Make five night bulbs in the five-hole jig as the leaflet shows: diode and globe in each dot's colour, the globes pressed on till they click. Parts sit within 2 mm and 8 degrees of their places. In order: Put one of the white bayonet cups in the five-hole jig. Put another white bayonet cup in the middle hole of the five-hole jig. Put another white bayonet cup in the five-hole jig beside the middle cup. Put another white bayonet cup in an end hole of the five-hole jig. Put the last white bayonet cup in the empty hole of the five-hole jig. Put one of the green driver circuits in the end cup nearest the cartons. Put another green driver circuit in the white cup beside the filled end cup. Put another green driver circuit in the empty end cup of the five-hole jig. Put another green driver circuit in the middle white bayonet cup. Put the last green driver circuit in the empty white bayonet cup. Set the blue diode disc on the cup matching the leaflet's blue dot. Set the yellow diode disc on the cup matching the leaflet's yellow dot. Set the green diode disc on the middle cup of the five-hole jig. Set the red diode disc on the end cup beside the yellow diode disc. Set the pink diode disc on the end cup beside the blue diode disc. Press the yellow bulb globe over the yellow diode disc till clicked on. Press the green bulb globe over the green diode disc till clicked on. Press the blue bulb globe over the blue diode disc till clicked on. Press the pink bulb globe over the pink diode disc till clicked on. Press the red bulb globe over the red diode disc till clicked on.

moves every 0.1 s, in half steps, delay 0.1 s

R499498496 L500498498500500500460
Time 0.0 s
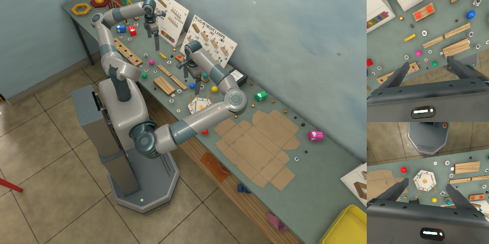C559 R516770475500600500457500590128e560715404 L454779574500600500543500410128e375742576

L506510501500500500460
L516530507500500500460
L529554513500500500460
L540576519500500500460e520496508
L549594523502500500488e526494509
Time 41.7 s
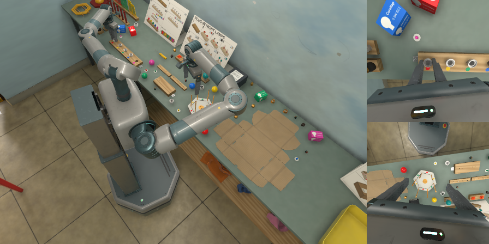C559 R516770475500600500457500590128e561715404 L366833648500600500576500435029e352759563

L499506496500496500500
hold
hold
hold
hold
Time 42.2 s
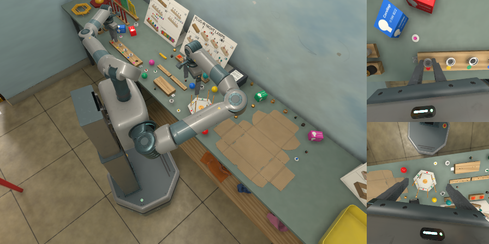C559 R516770475500600500457500590128e560715404 L366834648500600500574500433028e352760563

hold
L500502498500500500516
hold
hold
hold
hold
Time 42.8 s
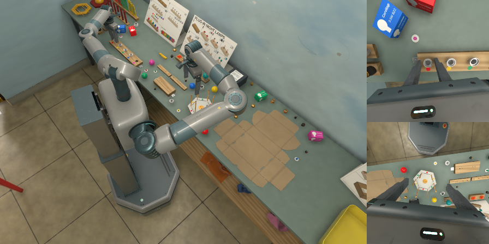C559 R516770475500600500457500590128e560715404 L366835648500600500574500433044e352760564

hold
hold
hold
L501472496
L506450489
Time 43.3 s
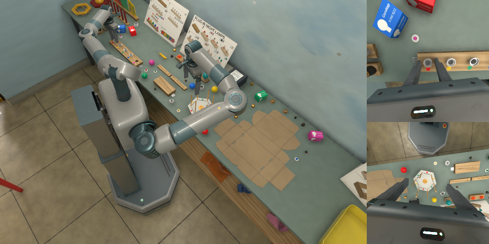C559 R516770475500600500457500590128e561715404 L366834648500600500574500433044e352760564

L525440463
L548448434
L566462410e452522460
L578474397e453524456
L583482392e462524462
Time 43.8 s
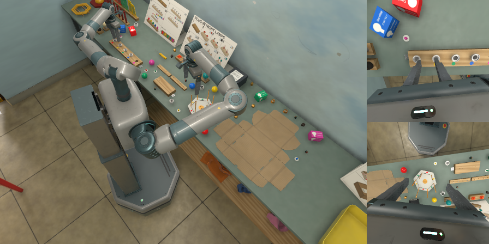C559 R516770475500600500457500590128e561715404 L374824637500600501575501433044e345761558

L585486390e470518469
L586492388e477514476
L586496388e484512483
L583500390e489514486
L578504397e494514491
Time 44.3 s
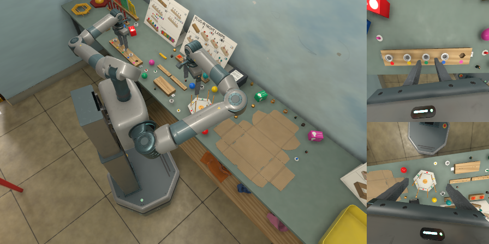C559 R516770475500600500457500590128e560715404 L393822615499600501575501433044e338765551

L567506412
L554504431
L534502455
hold
hold
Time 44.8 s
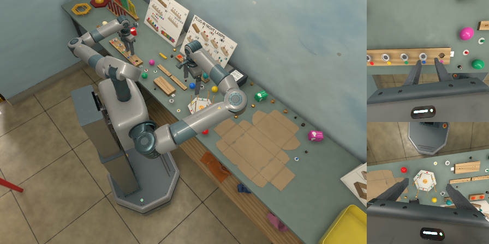C559 R516770475500600500457500590128e560715404 L405824600500600501575501433044e337767549

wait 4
L500498498
hold
hold
L500498498 B500499503
B499496510
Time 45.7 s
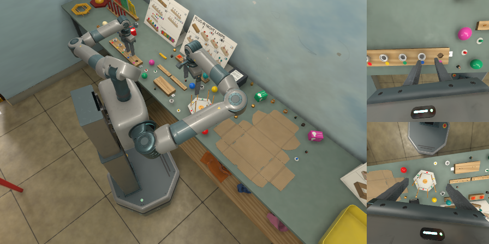C559 R516770475500600500457500590128e560715404 L405824600500600500575500433044e337767549

B497491521
B495486533
B494481543
B494477552
B493474560
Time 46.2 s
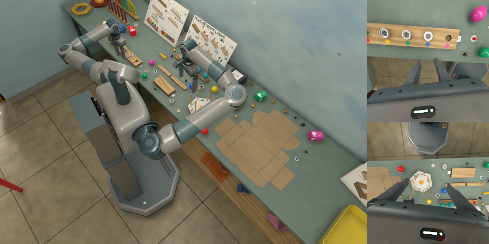C559 R509770478500600500447500585128e562715411 L385824589500600500582500442044e325767534

B492471567
B492469572
B492467576
B491466577
B491467577
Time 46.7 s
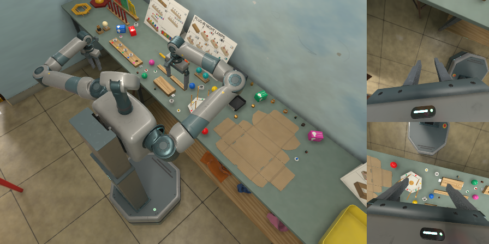C559 R493770482500600500426500567128e562715431 L344824556500600500594500466044e302767489

B492468576
B492469573
B492471567
B493474560
B494477552
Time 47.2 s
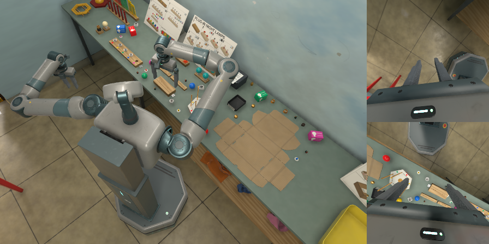C559 R477770482500600500411500545128e557715452 L314824512500600500600500493044e291767435

B495481543
B496486533
B497491522
B498496511
hold
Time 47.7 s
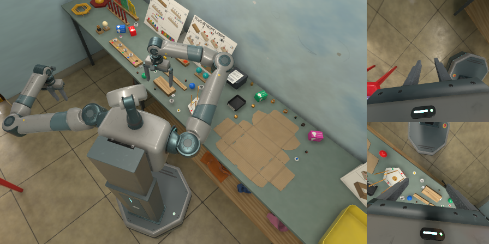C559 R469770480500600500406500533128e551715462 L303824488500600500600500506044e291767405

hold
hold
hold
hold
hold
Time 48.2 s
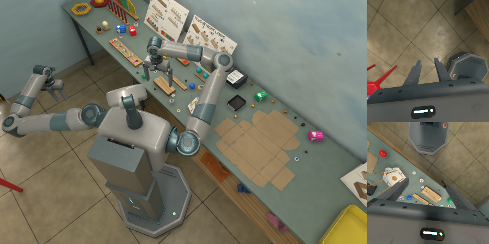C559 R469770480500600500406500533128e551715462 L303824489500600500600500506044e291767405

hold
R526504495 L526496499
R553510492 L557494499
R589520487 L594492500e499494529
R613526484 L618492500e500492541
R625532482 L641492501e502488561
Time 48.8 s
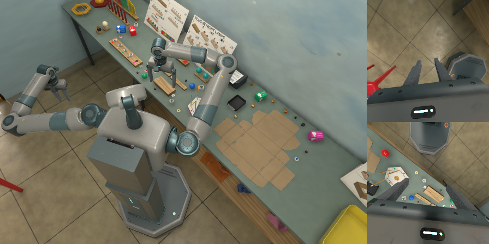C559 R476772479500600500406500533128e558717459 L311823489500600500600500506044e291766407

R629536483 L657492500e503476581
R629540483 L667492500e507464600
R631544483 L671494502e513456618
R631548481 L671494502
R629550481 L671494502
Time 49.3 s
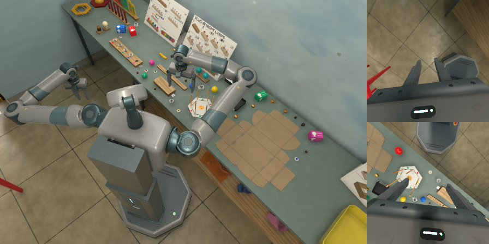C559 R504780477500600500405500533128e582726445 L344822490499600500600501506044e291760424

R623552482 L673494499
R615550484e568542418 L673496499
R597544485e553534429 L673496501
R577534487e542524441 L673498501e621424682
R548522493 L673500501e638430675
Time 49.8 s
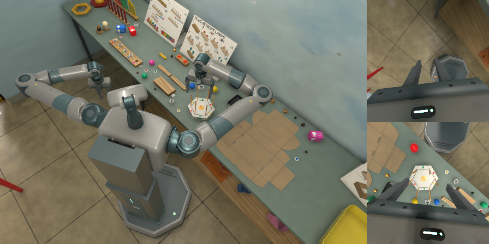C559 R529791474500600500406500533128e599737428 L380822492499600500600501506044e303745459

L673500501e656438663
L673502501
R502498498 L673504501
L675504501
L676504503e687480594
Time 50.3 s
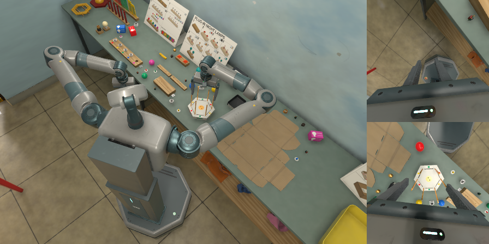C559 R535794474500600500406500533128e602738423 L416822493499600500600501506044e335732494

L676506503
L676506503
L675506501
L671506502
L659506502e660510518
